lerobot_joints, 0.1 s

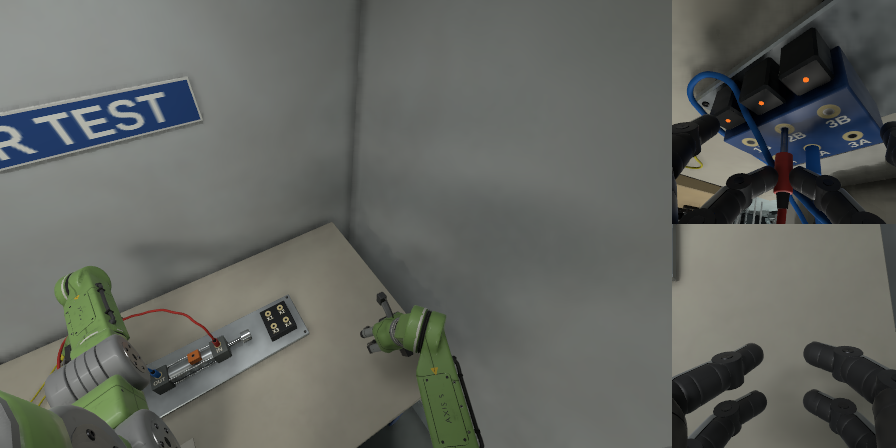R joints -10 -33 37 102 158 98 -139, 428 -97 121, 37 21 -91, 50 -87 0, 26, tips 18 -21 146, 18 21 146, -18 21 146, -18 -20 146. L joints 46 17 42 20 15 -124 80, 290 586 94, -57 9 -82, -13 -99 -2, 107, tips 18 71 146, 18 -52 151, -18 -11 146, -18 11 146. Torso joints 843. Base. Camera 112 4 869, 68 2 -73, 3 -100 0
{"right_j1.pos": -10.4, "right_j2.pos": -33.4, "right_j3.pos": 36.9, "right_j4.pos": 101.7, "right_j5.pos": 158.3, "right_j6.pos": 97.6, "right_j7.pos": -138.6, "right_grip.pos": 20, "right_thumb_x.pos": 18.4, "right_thumb_y.pos": -20.7, "right_thumb_z.pos": 146.3, "right_index_x.pos": 18.4, "right_index_y.pos": 21.0, "right_index_z.pos": 146.4, "right_middle_x.pos": -18.4, "right_middle_y.pos": 20.9, "right_middle_z.pos": 146.3, "right_ring_x.pos": -18.4, "right_ring_y.pos": -20.5, "right_ring_z.pos": 146.4, "left_j1.pos": 46.1, "left_j2.pos": 17.2, "left_j3.pos": 42.1, "left_j4.pos": 19.8, "left_j5.pos": 14.5, "left_j6.pos": -123.7, "left_j7.pos": 80.3, "left_grip.pos": 85, "left_thumb_x.pos": 18.4, "left_thumb_y.pos": 71.3, "left_thumb_z.pos": 146.0, "left_index_x.pos": 18.4, "left_index_y.pos": -51.9, "left_index_z.pos": 150.8, "left_middle_x.pos": -18.4, "left_middle_y.pos": -10.9, "left_middle_z.pos": 146.0, "left_ring_x.pos": -18.4, "left_ring_y.pos": 11.3, "left_ring_z.pos": 146.3, "t1.pos": 842.6, "forward.pos": 0.0, "left.pos": 0.0, "turn_left.pos": 0.0}

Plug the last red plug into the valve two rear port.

{"right_j1.pos": -10.4, "right_j2.pos": -33.4, "right_j3.pos": 36.9, "right_j4.pos": 101.7, "right_j5.pos": 158.3, "right_j6.pos": 97.6, "right_j7.pos": -138.6, "right_grip.pos": 20, "right_thumb_x.pos": 18.4, "right_thumb_y.pos": -20.5, "right_thumb_z.pos": 146.6, "right_index_x.pos": 18.4, "right_index_y.pos": 21.5, "right_index_z.pos": 146.8, "right_middle_x.pos": -18.4, "right_middle_y.pos": 21.2, "right_middle_z.pos": 146.4, "right_ring_x.pos": -18.4, "right_ring_y.pos": -20.8, "right_ring_z.pos": 146.5, "left_j1.pos": 46.1, "left_j2.pos": 17.5, "left_j3.pos": 41.5, "left_j4.pos": 19.8, "left_j5.pos": 14.2, "left_j6.pos": -123.1, "left_j7.pos": 80.2, "left_grip.pos": 85, "left_thumb_x.pos": 18.4, "left_thumb_y.pos": 71.5, "left_thumb_z.pos": 146.0, "left_index_x.pos": 18.4, "left_index_y.pos": -52.3, "left_index_z.pos": 150.8, "left_middle_x.pos": -18.4, "left_middle_y.pos": 25.7, "left_middle_z.pos": 122.5, "left_ring_x.pos": -18.4, "left_ring_y.pos": -25.5, "left_ring_z.pos": 122.5, "t1.pos": 842.7, "forward.pos": 0.0, "left.pos": 0.1, "turn_left.pos": 0.0}
